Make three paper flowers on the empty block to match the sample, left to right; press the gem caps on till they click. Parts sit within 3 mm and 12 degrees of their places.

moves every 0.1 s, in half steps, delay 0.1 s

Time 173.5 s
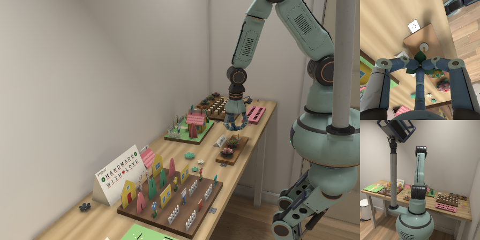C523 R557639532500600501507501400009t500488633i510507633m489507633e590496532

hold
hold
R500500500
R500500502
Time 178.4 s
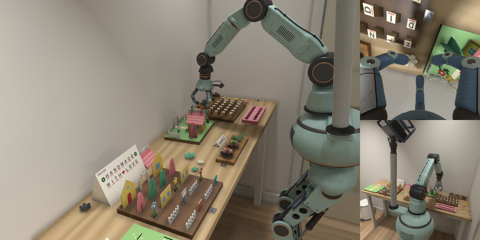C523 R527636606494600502433498426048t500468633i528516633m472516633e583516566

R476540535502516504500
R487526522501510504500
R493512511
hold
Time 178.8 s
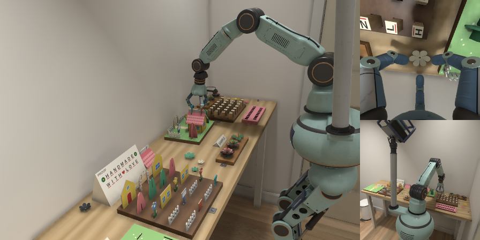C523 R521644615493600503424497435048t500468633i528516633m472516633e579526571

hold
hold
R494508501
R486518502
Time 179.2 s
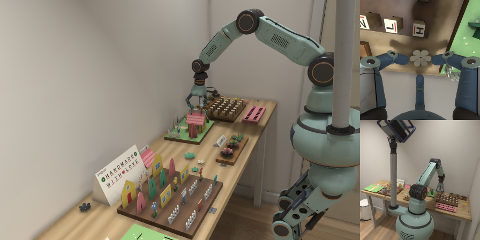C523 R521645615492600504424496435048t500468633i528516633m472516633e579527572

R484530502
R484538504
R490538503
R496528501
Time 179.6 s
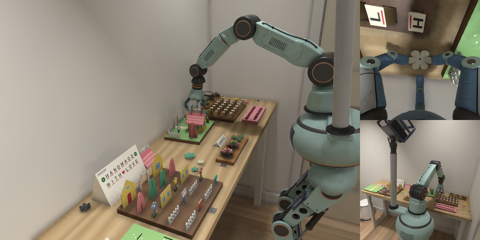C523 R518652616492600503424497435048t500468633i528516633m472516633e576533573

R500520500
R500514500t500505500i495497500m505497500
R500510500t500501500i499499500m501499500
Rt500502499i497498499m503498499
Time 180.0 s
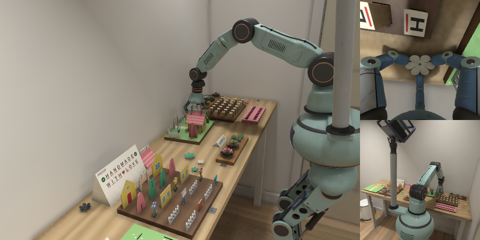C523 R518656616492600504424496435044t500470633i526515633m474515633e575536574

Rt500503499
Rt500505499i497498499m504498499
hold
hold
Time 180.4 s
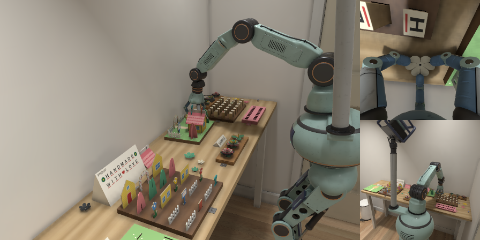C523 R517656616492600504424496435041t500472633i525515632m476514632e574537574

R500492500
R500478500
R502460500i498498499
R504444498
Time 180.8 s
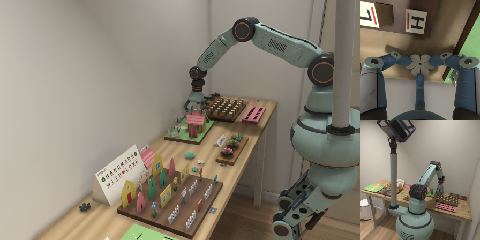C523 R518653616492600504424496435039t500473633i524514632m476514633e575535573

R511440489500502498500
R519442477
R535442461500502498500
R548446447498504498500
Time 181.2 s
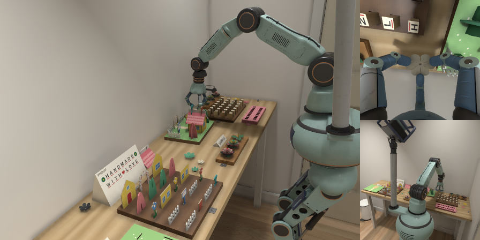C523 R521640613493600504424497436039t500473633i524514632m476514633e579525570

R556454432498504496500
R559464424498504496500
R556472420498504496500
R553478414498504496500
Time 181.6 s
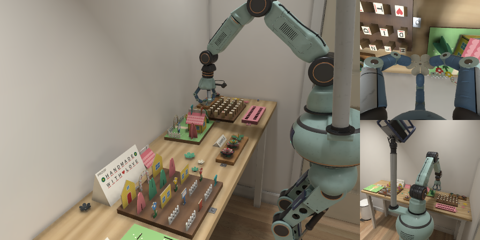C523 R533630598494600503421497438039t500473633i524514632m476514633e587509561

R549486411498504496500
R544492408498504496500
R540498404498504496500
R536502403498504496500
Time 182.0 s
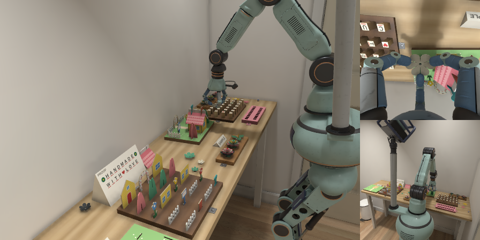C523 R543628578496600503420498441039t500473633i524514632m476514633e594499551

R532508403
R528514404498504498500
R526524406496504497500
R524530408496504497500
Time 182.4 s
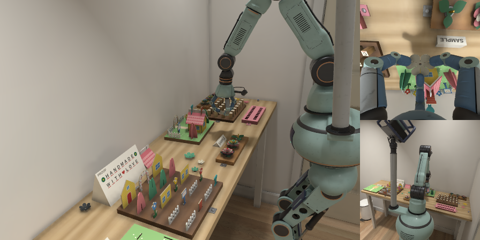C523 R550630556498600502418499443039t500473633i524514632m476514633e596494542

R524534418
R522532435498502498500
R516526454498502498500
R511520472
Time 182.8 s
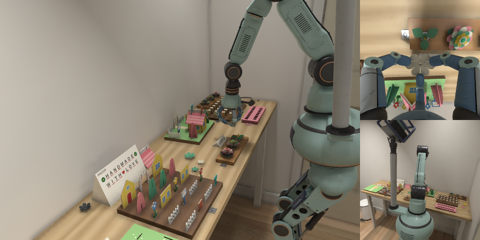C523 R555637540500600501417500445039t500473633i524514632m476514633e593495536

R506510487
hold
hold
hold
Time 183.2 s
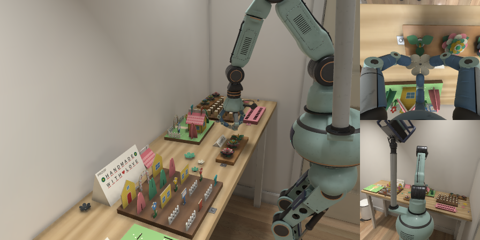C523 R556639537500600500417500445039t500473633i524514632m476514633e591496534

R509502495500502500500
R521506489
R526510486
R526514486
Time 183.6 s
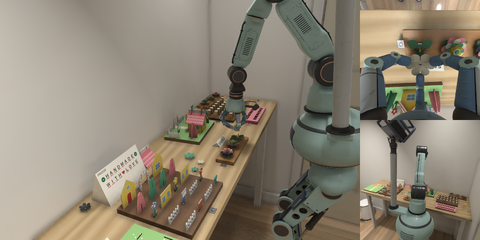C523 R559640536500600500416500446039t500473633i524514632m476514633e591496534

R519516491500502500500
R508516497
R504516498
R500514500
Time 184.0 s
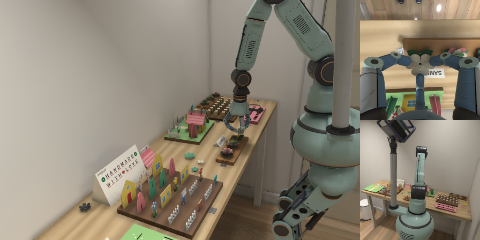C523 R562643534500600500416500446039t500473633i524514632m476514633e588498533

R500512500
R500512500
R500514500
R500516500
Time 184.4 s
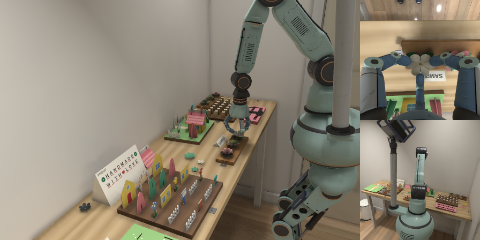C523 R562646534500600500416500446039t500473633i524514632m476514633e587499534

R500516500
R500514500t500503499i498498499
Rt500501499i499499499m501499499
Rt500498499i501500500m498500499
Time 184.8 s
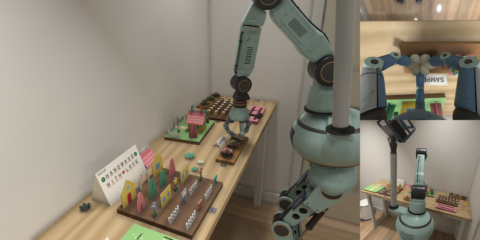C523 R562649534500600500416500446039t500473633i524514632m476514633e584502534

Rt500496499i503501500m497501500
Rt500496500i503502501
hold
Rm499501500
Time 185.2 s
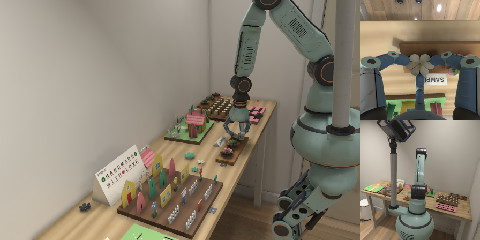C523 R562649534500600500416500446045t500469632i526515633m474515632e584502534

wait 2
R500490500
R500478502i499499499
R501470506500502500500t500501500i497498499m503498499
R504468516t500499500i500500499m500500501
